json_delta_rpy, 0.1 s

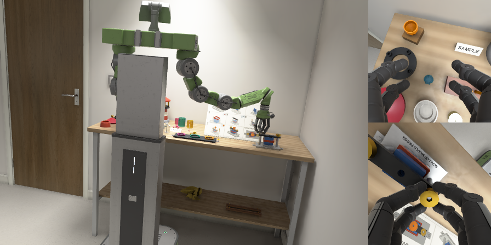R 351 -679 102, 0 0 -100, -68 73 0, 7, tips 19 -11 147, 18 12 147, -18 12 147, -18 -13 147. L 568 329 149, 52 15 -84, 24 -97 -3, 64, tips 18 40 147, 18 -40 146, -18 -40 146, -18 40 147. Base. Camera -1554 -535 544, 96 19 -22, 21 -97 8

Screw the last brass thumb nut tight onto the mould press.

{"right": {"grip": 0.00, "thumb": {"thumb_x": 0.1, "thumb_y": 5.0, "thumb_z": -2.5}, "index": {"index_x": 0.0, "index_y": -7.2, "index_z": -3.9}, "middle": {"middle_x": 0.0, "middle_y": -6.9, "middle_z": -3.9}, "ring": {"ring_x": 0.0, "ring_y": 7.0, "ring_z": -3.8}}}
